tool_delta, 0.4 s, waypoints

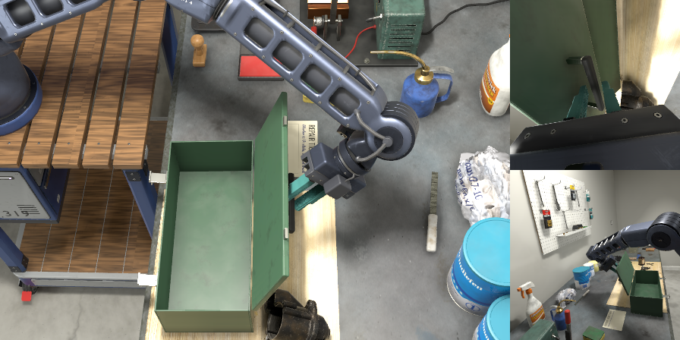R 14 1082 591, -73 66 -20, 67 74 -1, 27. Camera 1277, -4 85 52, 100 5 0

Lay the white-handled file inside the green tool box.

R519622423464483524506
